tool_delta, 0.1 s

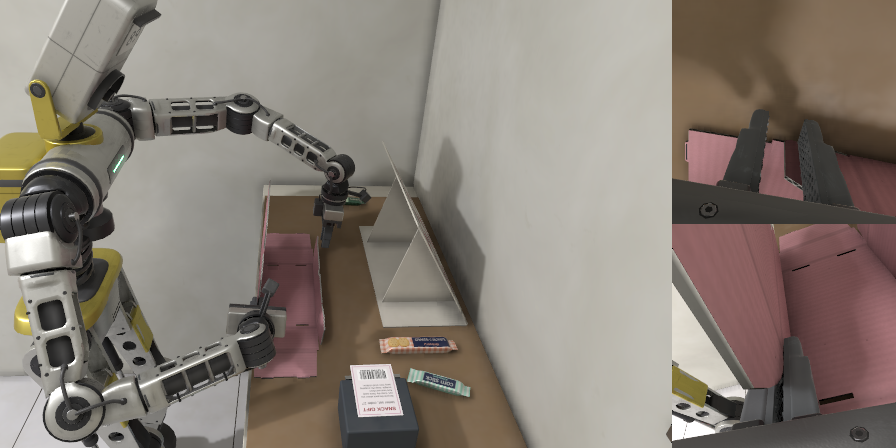R -125 738 864, -10 34 93, 99 10 8, 3. L 14 763 1159, -12 99 -1, 8 0 -100, 24. Base. Camera 808, 3 52 85, 100 -6 0

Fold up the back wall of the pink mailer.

R498498501498500493497 L501513507500500500500 B500500500
